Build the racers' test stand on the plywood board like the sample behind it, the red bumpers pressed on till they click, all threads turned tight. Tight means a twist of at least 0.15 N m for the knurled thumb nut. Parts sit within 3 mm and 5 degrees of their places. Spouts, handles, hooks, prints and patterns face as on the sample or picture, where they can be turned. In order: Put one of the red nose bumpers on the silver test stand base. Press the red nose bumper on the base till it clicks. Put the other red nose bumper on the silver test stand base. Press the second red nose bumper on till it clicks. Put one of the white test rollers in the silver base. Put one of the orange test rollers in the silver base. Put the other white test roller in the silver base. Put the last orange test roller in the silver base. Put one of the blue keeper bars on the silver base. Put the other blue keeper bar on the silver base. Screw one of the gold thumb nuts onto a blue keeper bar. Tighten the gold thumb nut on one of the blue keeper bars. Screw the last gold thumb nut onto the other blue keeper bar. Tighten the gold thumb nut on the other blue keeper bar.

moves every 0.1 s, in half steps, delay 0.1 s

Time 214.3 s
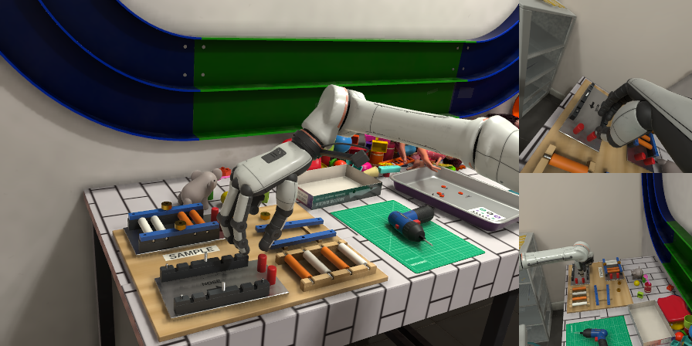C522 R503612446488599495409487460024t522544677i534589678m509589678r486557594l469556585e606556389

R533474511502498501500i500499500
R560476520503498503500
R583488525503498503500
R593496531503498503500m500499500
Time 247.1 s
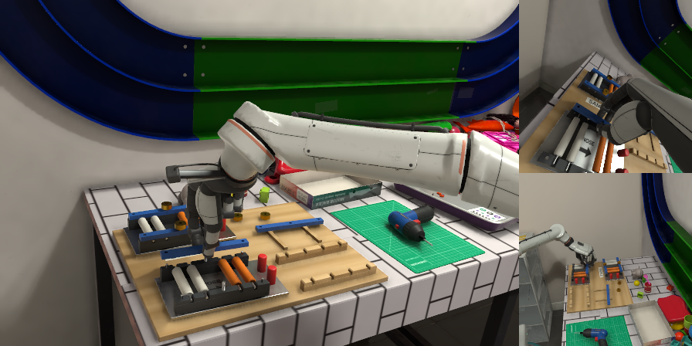C522 R481614444498600505461495592011t521551676i534583678m509583678r486560580l469559573e598557378

R504496501
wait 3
R502498499500498500500
R502500499500496500500
R504502499
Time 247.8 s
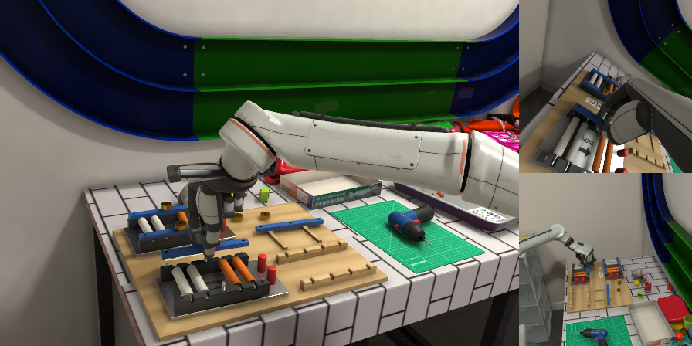C522 R481613444499600505460495592011t521551676i534583678m509583678r486560580l469559573e598557378

R504506499501498502500
R502508499
R502508499
R502508499
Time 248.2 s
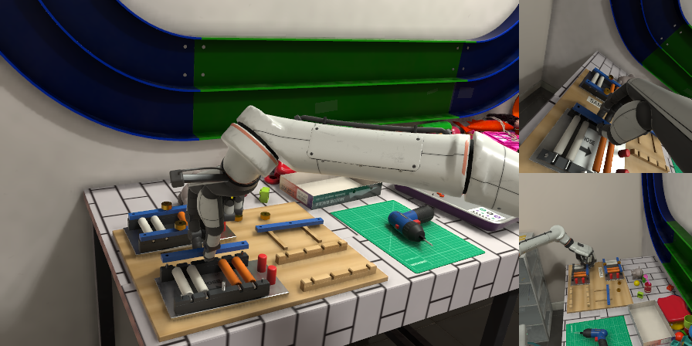C522 R482615444498600505459495591011t521551676i534583678m509583678r486560580l469559573e599556378

R502510499
R502510499
R504508501
R504506501
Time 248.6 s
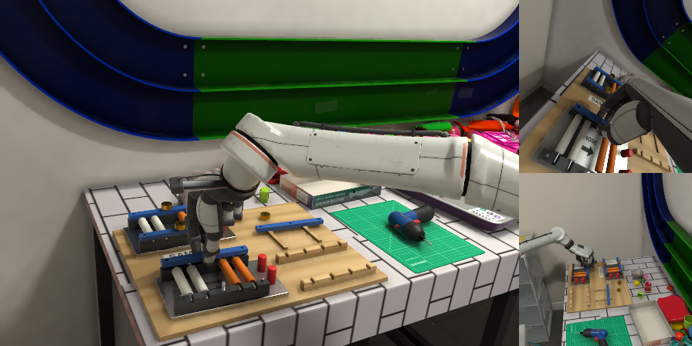C522 R481618444498600505459495591011t521551676i534583678m509583678r486560580l469559573e599556378

hold
R502500499
hold
hold
hold
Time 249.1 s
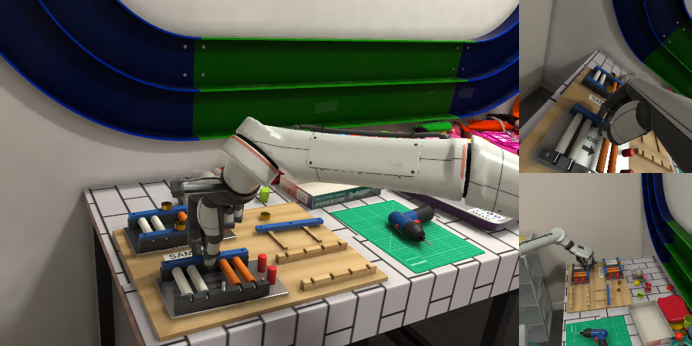C522 R482619444498600505459495591011t521551676i534583678m509583678r486560580l469559573e599556378

R502500499t500508498i499496499m500496499r500501499
Rt500502500i500499500m500499500r500501500
Rt500499500i500501500m500501500r500499500
Rt500499500i500501500m500501500r500499500
R502498501t500498500i500502500m500502500
R502492501t500498500i500503500m500503500
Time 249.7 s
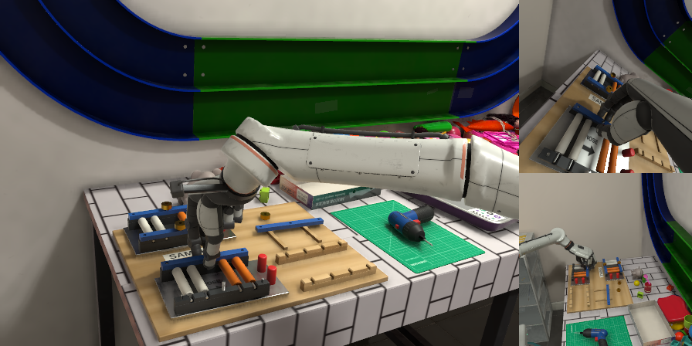C522 R482619444498600505459495591014t521549677i534584678m509585678r486559580l469559573e599556378

R505470503t500498500
R509450508m500501500r500500501l500499501
R528446531r500500505l501498505
R551456558500502500500t500499500r500499505l500498504
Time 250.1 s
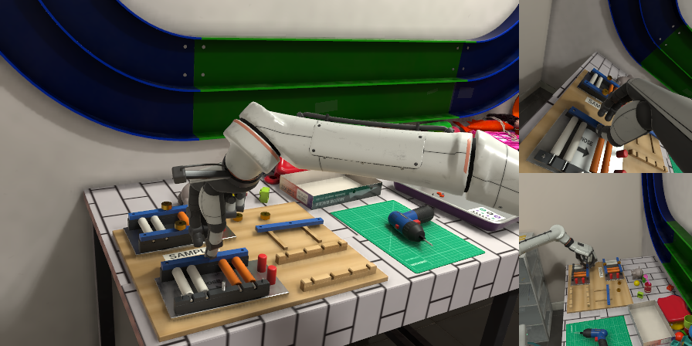C522 R484611447498600505459495591019t521547677i534587678m509587678r486559581l469558574e600556378

R566474574r500498509l501498508
R569490577500502500500l500499505
R570498579r500499506l500500504
R570498581502502499500l501500502
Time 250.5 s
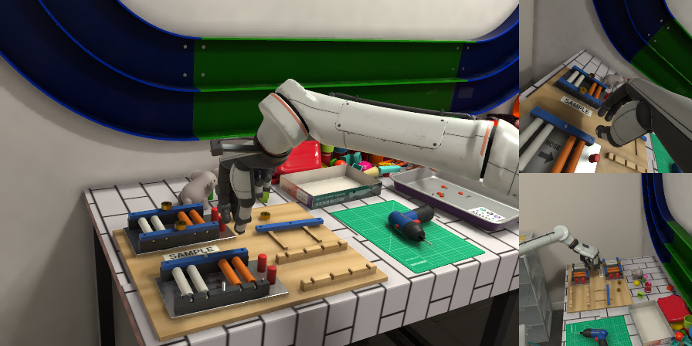C522 R498608464498600504460495592019t521546677i534587678m509587678r486557590l469556581e606555380

R570498581r500500503l501500502
R570498579500504500500l501500502
R570498579r500500502l500500502
R570500579l500499501
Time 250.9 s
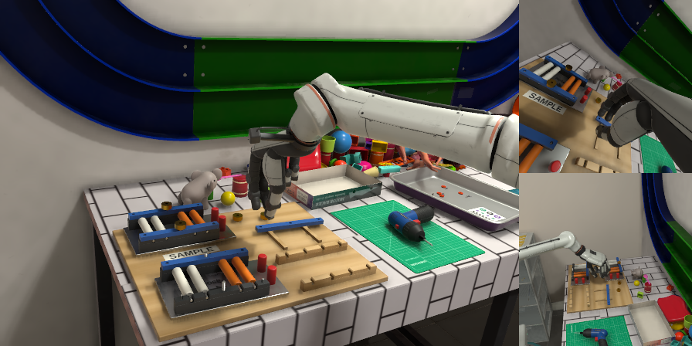C522 R513608482498600504462496592019t521546677i534587678m509587678r486557593l470556584e609555382

R564514575502502499500
R558530568
R540546542
R517550516502502499500
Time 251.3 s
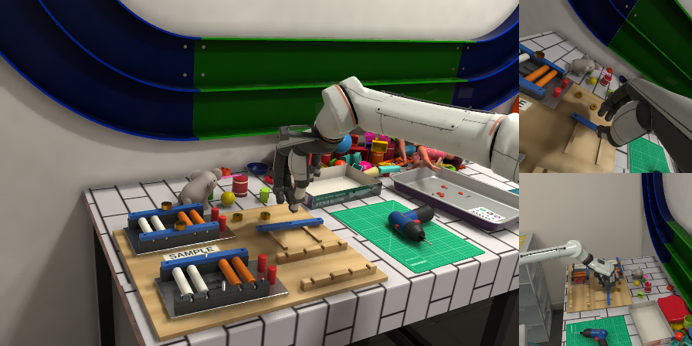C522 R524614496498600504462496593019t521546677i534587678m509587678r486557594l469555584e610555385

R502534501
hold
hold
R501498498
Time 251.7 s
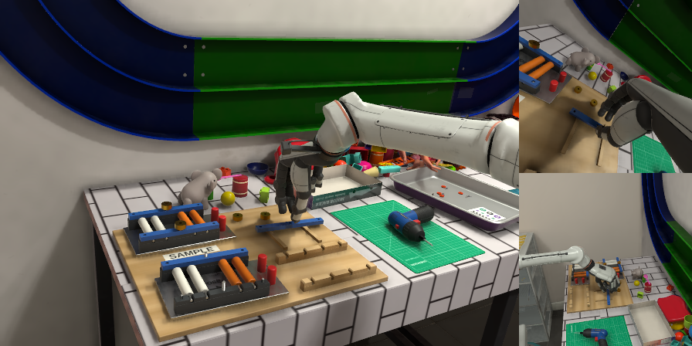C522 R524618496499600504463495593019t521546677i534587678m509587678r486557594l469555584e610555385

hold
R501498498
hold
R501498498
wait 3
R500514500
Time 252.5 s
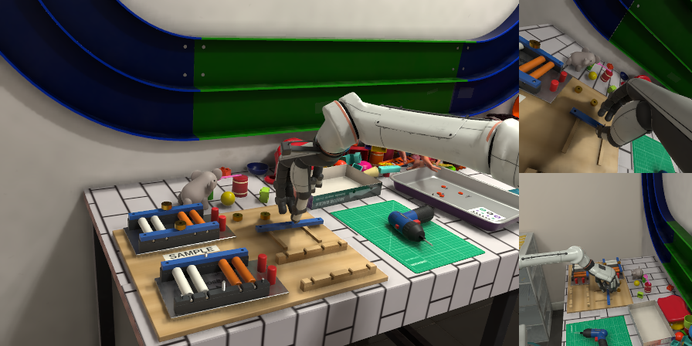C522 R524619496499600505463495593019t521546677i534587678m509587678r486557594l469555584e610555385

R500530500
R501532498
R502520499t501503500i500496500m500497500
R502508499t501505500i500494500m500495500
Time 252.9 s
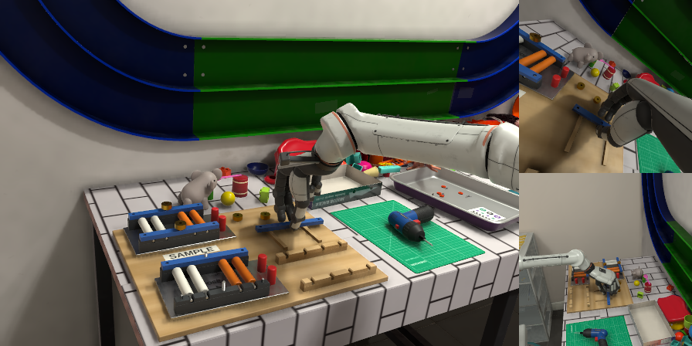C522 R524624496499600505463495593018t521547677i534586678m509586678r486557594l469555584e609555385

R502504499i500494500m500495500
Rt500501500i499493500m500495500
Rt500504499i499497499m499499499r500500499l501500500
Rt501509497i499496498m499497498r500500496l501501497
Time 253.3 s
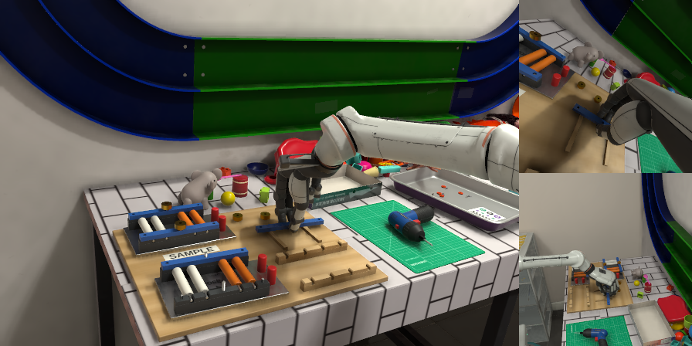C522 R524625496498600505463495593012t521548677i534581679m509582678r486557594l469555584e610555385

Rt501515495i499496497m499496497l501501496
R502496499t502513496i499495498r500500496l501501496
R500472500t501513497i499493498m500494498r500500496l501501496
R498446494t501512497r500500496
